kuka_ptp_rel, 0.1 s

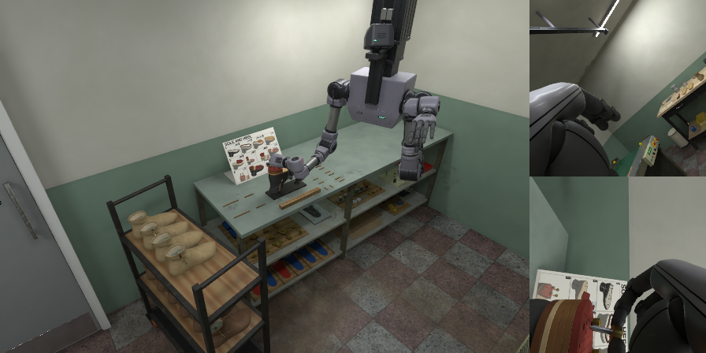R joints 0 4 85 -70 -96 41, 335 -465 233, -58 -61 -54, 56 -78 27, 3, tips 15 32 109, 22 56 110, 5 44 65, -12 42 58, -28 40 53. L joints 44 12 138 1 -105 0, 514 339 673, 63 20 -75, -77 -1 -64, 96, tips 15 12 123, 26 -105 124, 5 -106 125, -16 -106 122, -40 -102 103. Torso joints 658. Base. Camera 1676 587 1232, -65 -54 -54, -63 78 -3

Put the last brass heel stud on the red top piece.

R: PTP_REL {A1 -0.03, A2 -0.03, A3 -0.25, A4 0.01, A5 0.09, A6 0.26}
R: GRIP(0.0)
L: PTP_REL {A1 -0.01, A2 0.05, A3 0.01, A4 0.04, A5 0.00, A6 0.03}
